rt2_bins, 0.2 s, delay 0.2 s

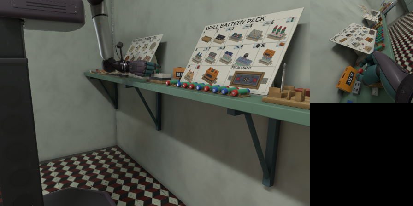R 520 62 878, 99 -5 -11, -5 -100 0, 13, tips 15 27 124, 16 67 125, 6 43 73, -10 40 66, -22 40 58. Base. Camera -60 -867 907, 51 84 -19, 85 -52 0

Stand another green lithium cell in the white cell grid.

0 117 107 132 128 146 128 219 128 128 128 128 128 128 128 128 128 128 128 128 128 127 129 128 128 128
